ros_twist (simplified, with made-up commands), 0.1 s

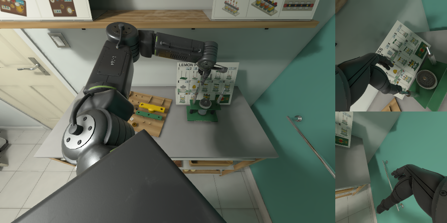R 520 -230 406, 0 0 -100, 100 0 0, 81, tips 13 -10 103, 18 89 104, 3 90 105, -11 90 102, -24 88 86. L 589 301 286, 1 3 -100, -91 -41 -2, 54, tips 13 -7 105, 20 -73 105, 6 -73 105, -8 -34 54, -18 -32 49. Base. Head 48 52. Camera 105 55 658, 41 46 -79, 74 -67 0

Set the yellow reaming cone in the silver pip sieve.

right_twist: {linear: {x: 0.000, y: 0.004, z: 0.001}, angular: {x: 0.00, y: 0.00, z: 0.00}}
right_gripper: {position: 0.081}
right_thumb: {thumb_x: 0.000, thumb_y: 0.000, thumb_z: 0.000}
right_index: {index_x: 0.000, index_y: 0.000, index_z: 0.000}
right_middle: {middle_x: 0.000, middle_y: 0.000, middle_z: 0.000}
right_ring: {ring_x: 0.000, ring_y: 0.000, ring_z: 0.000}
right_little: {little_x: 0.000, little_y: 0.000, little_z: 0.000}
left_twist: {linear: {x: -0.115, y: 0.205, z: 0.036}, angular: {x: 0.00, y: 0.00, z: 0.00}}
left_gripper: {position: 0.061}
left_thumb: {thumb_x: 0.000, thumb_y: 0.000, thumb_z: 0.000}
left_index: {index_x: 0.000, index_y: 0.000, index_z: 0.000}
left_middle: {middle_x: 0.000, middle_y: 0.000, middle_z: 0.000}
left_ring: {ring_x: 0.000, ring_y: 0.000, ring_z: 0.000}
left_little: {little_x: 0.000, little_y: 0.000, little_z: 0.000}
cmd_vel: {linear: {x: 0.000, y: 0.000}, angular: {z: 0.00}}
head: {pan: 0.00, tilt: 0.00}
